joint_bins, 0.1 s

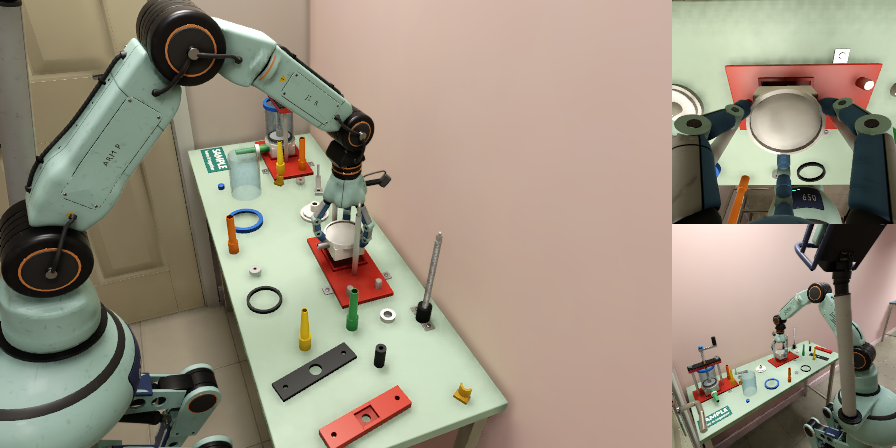R joints -9 24 95 -2 50 131, 499 80 83, 0 0 -100, -51 -86 0, 82, tips 0 -48 146, 45 25 147, -41 23 146. Torso joints 107. Base. Camera 158 -691 741, 31 73 -60, 93 -36 3

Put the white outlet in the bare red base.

128 129 128 128 127 128 121 128 128 128 128 128 128 128 128 128 128 128 128 128
